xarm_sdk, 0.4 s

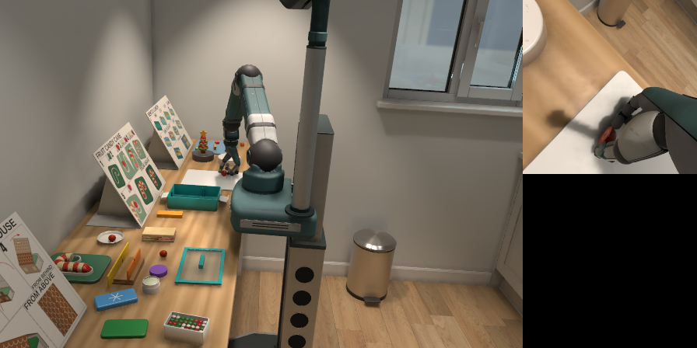R 257 -523 888, 60 3 -80, -80 -4 -60, 4, tips 15 40 125, 17 74 108, 6 44 75. Base. Camera 31 1397 1621, 2 -93 -36, -100 -5 6
arm.set_servo_cartesian([257.4, -523.2, 887.8, -143.0, -0.1, -86.9])
arm.set_gripper_position(39)
arm.move_thumb(15.0, 39.6, 125.4)
arm.move_index(16.5, 74.4, 107.8)
arm.move_middle(6.1, 43.6, 74.6)
base.move(0.0, 0.0, 0.0)

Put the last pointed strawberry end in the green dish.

arm.set_servo_cartesian([257.4, -523.3, 903.4, -143.0, 0.0, -86.9])
arm.set_gripper_position(0)
arm.move_thumb(17.2, 46.5, 123.0)
arm.move_index(16.4, 72.8, 107.1)
arm.move_middle(6.1, 43.6, 74.8)
base.move(-0.1, 0.0, 0.0)
